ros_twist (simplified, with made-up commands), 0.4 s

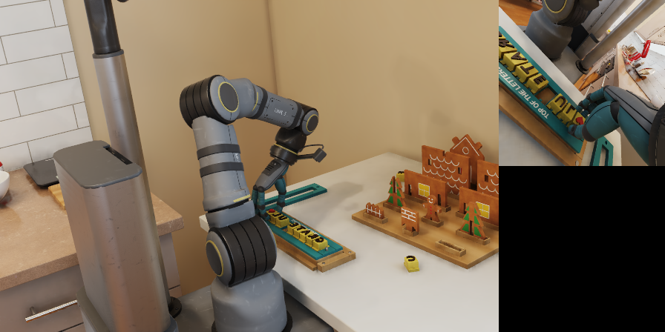R 250 220 39, 0 0 -100, -100 0 0, 22, tips 12 21 104, 19 56 105, 3 56 105. Base. Camera -356 -877 618, 43 83 -35, 86 -49 -12

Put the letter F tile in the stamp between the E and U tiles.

twist: {linear: {x: 0.035, y: 0.016, z: 0.071}, angular: {x: 0.01, y: -0.01, z: -0.37}}
gripper: {position: 0.033}
thumb: {thumb_x: 0.001, thumb_y: -0.010, thumb_z: 0.000}
index: {index_x: -0.001, index_y: 0.011, index_z: 0.000}
middle: {middle_x: 0.000, middle_y: 0.011, middle_z: 0.000}
cmd_vel: {linear: {x: 0.000, y: 0.000}, angular: {z: 0.000}}
